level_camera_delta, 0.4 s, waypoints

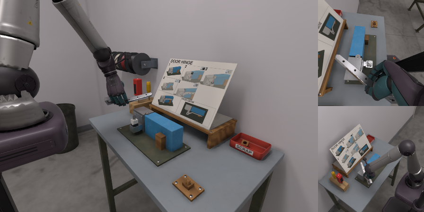R -168 248 755, 19 83 52, 26 47 -84, 21, tips 15 28 124, 20 64 126, 4 64 126, -13 64 121, -28 62 109. Base. Camera 416, 0 35 94, 100 1 0

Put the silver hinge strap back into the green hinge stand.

R536483467538527494486t502529489i500482494m500491496r500498499l500499500 B500500500
